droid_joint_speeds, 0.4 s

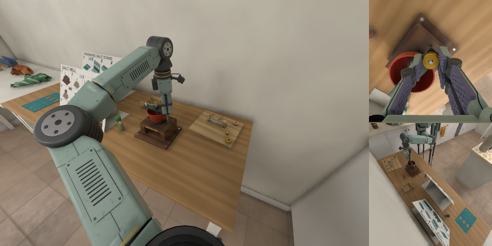R joints -52 106 76 82 76 105 41, 771 85 179, 1 -1 -100, -97 -25 -1, 25. Torso joints 615. Base. Camera 241 0 534, 76 1 -65, 1 -100 0

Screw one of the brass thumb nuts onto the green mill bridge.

[0.00, 0.00, 0.00, 0.00, 0.00, 0.00, 0.02, 1.00, 0.000, 0.000, 0.000, 0.000]
